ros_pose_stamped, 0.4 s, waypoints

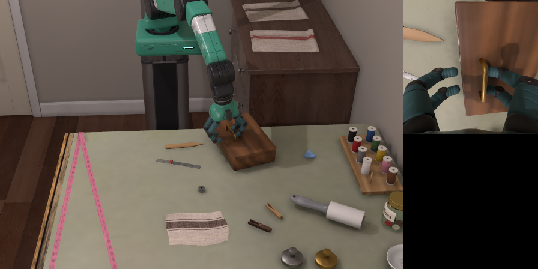R 671 212 59, -3 8 -100, -30 95 9, 40, tips 18 -28 131, 18 28 131, -18 28 131, -18 -28 131. Camera 2213 57 1162, -82 4 -58, 5 100 0
pose: {position: {x: 0.6706, y: 0.2120, z: 0.0585}, orientation: {x: 0.151, y: -0.988, z: -0.043, w: 0.006}}
gripper: {position: 0.0401}
thumb: {thumb_x: 0.0184, thumb_y: -0.0280, thumb_z: 0.1306}
index: {index_x: 0.0184, index_y: 0.0280, index_z: 0.1307}
middle: {middle_x: -0.0184, middle_y: 0.0280, middle_z: 0.1307}
ring: {ring_x: -0.0184, ring_y: -0.0280, ring_z: 0.1306}

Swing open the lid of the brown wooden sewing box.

pose: {position: {x: 0.6723, y: 0.2048, z: 0.0602}, orientation: {x: 0.154, y: -0.985, z: -0.075, w: 0.012}}
gripper: {position: 0.0397}
thumb: {thumb_x: 0.0184, thumb_y: -0.0277, thumb_z: 0.1308}
index: {index_x: 0.0184, index_y: 0.0281, index_z: 0.1310}
middle: {middle_x: -0.0184, middle_y: 0.0281, middle_z: 0.1310}
ring: {ring_x: -0.0184, ring_y: -0.0281, ring_z: 0.1310}
